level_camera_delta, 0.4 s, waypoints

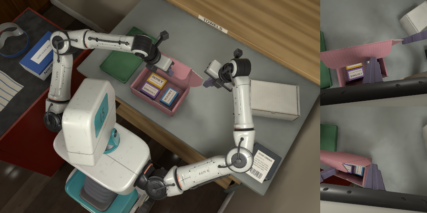R 198 1032 512, -25 94 24, 80 34 -49, 0. L 41 1013 555, 40 91 10, 76 -27 -60, 0. Base. Camera 1204, 0 93 37, 100 0 0

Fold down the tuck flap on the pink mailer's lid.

R500499500500500500504 L454507493499499501500 B500500500
